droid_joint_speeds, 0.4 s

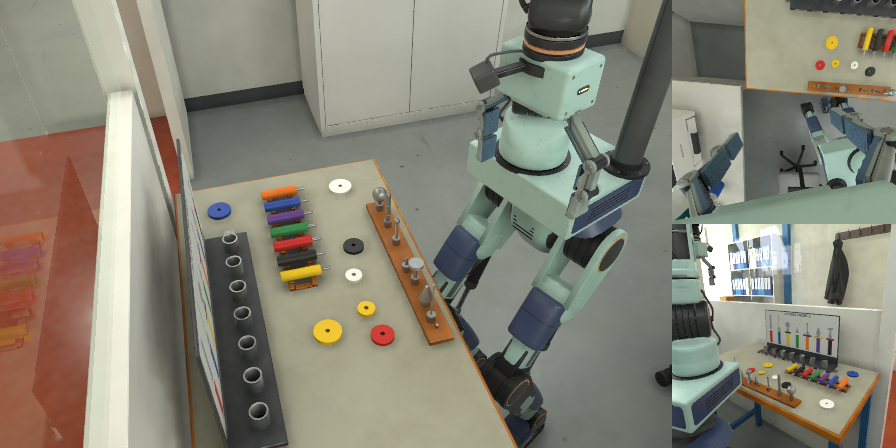R joints -37 4 -1 89 1 86 36, 366 250 455, 1 3 -100, 0 -100 -3, 138. Torso joints 336. Base. Camera 891 630 946, -39 -63 -67, -83 56 -4

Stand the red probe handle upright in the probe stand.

[0.54, 0.06, 0.11, 0.26, 0.10, -0.43, -0.41, 0.00, 0.002, 0.000, 0.000, 0.000]
